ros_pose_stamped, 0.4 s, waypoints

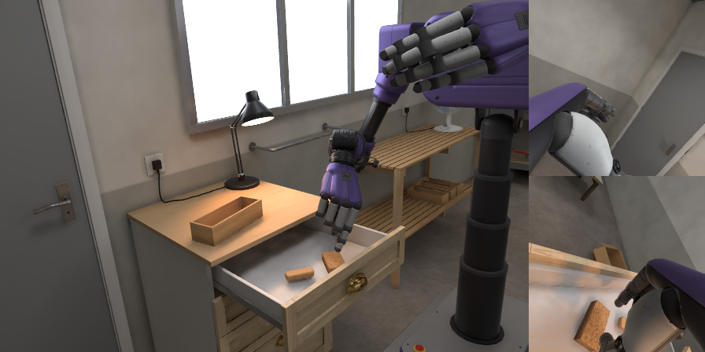R 604 -280 108, 23 -18 -96, 68 73 3, 43, tips 30 41 211, 25 143 225, 11 76 130, -17 70 116, -38 68 104. L 728 27 679, 11 -91 -39, -99 -9 -8, 168, tips 26 18 216, 37 -182 218, 7 -183 219, -22 -184 213, -49 -181 180. Camera 1554 448 710, -63 -71 -30, -73 68 -7
right_pose: {position: {x: 0.6037, y: -0.2795, z: 0.1081}, orientation: {x: 0.362, y: 0.920, z: -0.042, w: 0.142}}
right_gripper: {position: 0.0431}
right_thumb: {thumb_x: 0.0299, thumb_y: 0.0406, thumb_z: 0.2110}
right_index: {index_x: 0.0250, index_y: 0.1433, index_z: 0.2252}
right_middle: {middle_x: 0.0110, middle_y: 0.0765, middle_z: 0.1303}
right_ring: {ring_x: -0.0174, ring_y: 0.0701, ring_z: 0.1159}
right_little: {little_x: -0.0382, little_y: 0.0677, little_z: 0.1040}
left_pose: {position: {x: 0.7282, y: 0.0273, z: 0.6793}, orientation: {x: 0.602, y: -0.578, z: 0.427, w: 0.347}}
left_gripper: {position: 0.1680}
left_thumb: {thumb_x: 0.0262, thumb_y: 0.0185, thumb_z: 0.2162}
left_index: {index_x: 0.0369, index_y: -0.1824, index_z: 0.2183}
left_middle: {middle_x: 0.0070, middle_y: -0.1829, middle_z: 0.2193}
left_ring: {ring_x: -0.0219, ring_y: -0.1840, ring_z: 0.2127}
left_little: {little_x: -0.0491, little_y: -0.1808, little_z: 0.1800}

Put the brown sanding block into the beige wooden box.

right_pose: {position: {x: 0.6036, y: -0.2794, z: 0.1083}, orientation: {x: 0.362, y: 0.920, z: -0.042, w: 0.142}}
right_gripper: {position: 0.1214}
right_thumb: {thumb_x: 0.0258, thumb_y: -0.0186, thumb_z: 0.2166}
right_index: {index_x: 0.0268, index_y: 0.1824, index_z: 0.2175}
right_middle: {middle_x: 0.0109, middle_y: 0.0765, middle_z: 0.1303}
right_ring: {ring_x: -0.0171, ring_y: 0.0699, ring_z: 0.1163}
right_little: {little_x: -0.0372, little_y: 0.0687, little_z: 0.1040}
left_pose: {position: {x: 0.7278, y: 0.0269, z: 0.6793}, orientation: {x: 0.602, y: -0.578, z: 0.428, w: 0.347}}
